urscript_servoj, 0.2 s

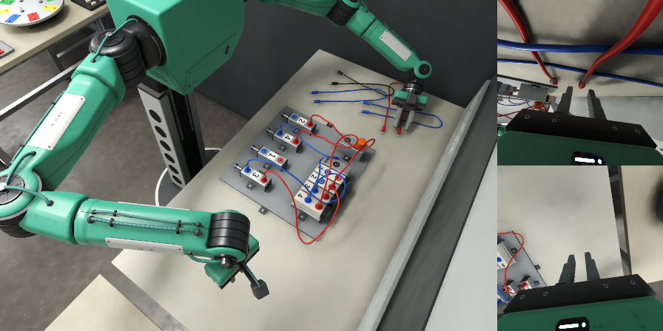R joints 90 69 -94 100 89 -85 38, 566 -440 214, 1 1 -100, -12 -99 -1, 20. L joints 57 48 -77 47 142 -66 78, 695 403 28, 22 -78 -58, 96 27 -1, 30. Torso joints 742. Base. Camera 725 -598 956, -34 46 -82, 81 59 -1
servoj([1.5641, 1.2028, -1.6327, 1.7473, 1.5582, -1.4838, 0.6696]) # right
rq_move(210) # right
servoj([0.9935, 0.8383, -1.3409, 0.8183, 2.4796, -1.1540, 1.3548]) # left
rq_move(187) # left
set_torso([0.742])
set_base([0.000, 0.000, 0.0000])

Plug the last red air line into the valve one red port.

servoj([0.9769, 0.8133, -1.3321, 0.7828, 2.4791, -1.1545, 1.3323]) # left
set_base([0.000, 0.000, -0.0004])
